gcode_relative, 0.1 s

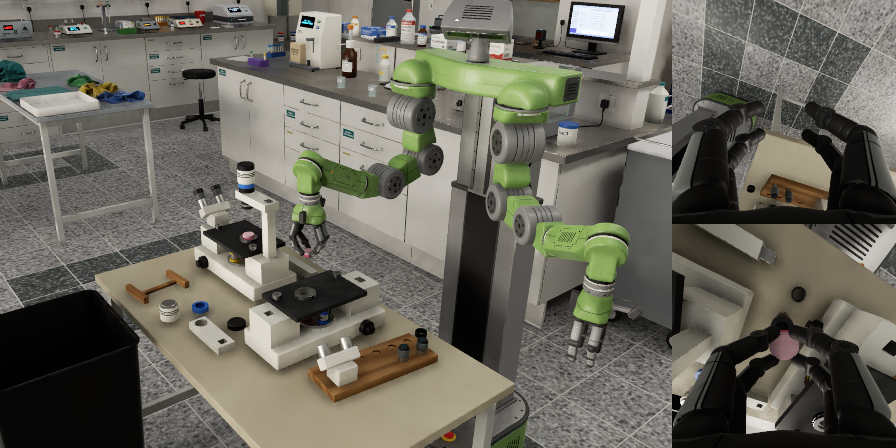R 471 -188 169, 0 -1 -100, -48 88 -1, 9, tips 19 -12 146, 18 13 145, -18 15 146, -18 -14 146. L 312 605 186, 0 0 -100, 94 33 0, 45, tips 19 31 146, 18 -30 147, -18 -31 146, -18 30 147. Base. Camera 1471 1190 976, -57 -72 -39, -79 62 2

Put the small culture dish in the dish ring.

T1 G91 G1 X13.8 Y21.6 Z5.1 A0.2 B0.1 C3.0 S0.0
T2 G91 G1 X0.0 Y0.0 Z0.0 A0.0 B0.0 C0.0 S44.9
